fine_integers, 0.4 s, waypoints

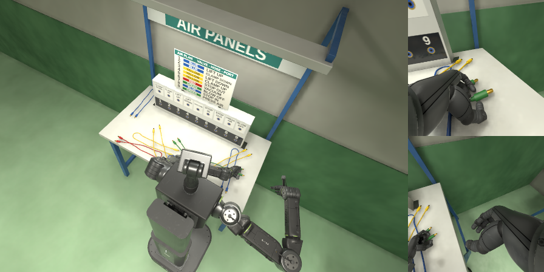R 396 -374 1053, 9 61 -78, 64 -64 -42, 24, tips 13 21 105, 18 57 105, 3 58 105, -10 58 102, -23 60 92. L 500 -167 802, 17 -54 -83, -98 -18 -9, 14, tips 15 -21 91, 15 -58 92, 5 -36 62, -8 -34 55, -18 -33 50. Base. Camera -294 -162 2212, 54 22 -81, 50 -86 10
39580,-37363,105326,-23771,-8293,-4078,2417,1262,2091,10464,1763,5745,10544,338,5790,10522,-1045,5845,10232,-2318,5977,9160,50036,-16681,80198,20780,-17834,7180,1388,1454,-2083,9107,1456,-5812,9168,523,-3649,6234,-809,-3409,5513,-1777,-3285,4983,0,0,0

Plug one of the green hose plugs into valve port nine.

39657,-37422,105266,-23763,-8287,-4073,2416,1266,2060,10470,1761,5734,10469,341,5797,10519,-1047,5839,10235,-2312,5966,9160,50067,-16810,79940,20769,-17793,7184,675,1454,-2683,9007,1456,-5311,9168,593,-3659,6258,-890,-3412,5526,-1721,-3240,5036,-1,-2,-2
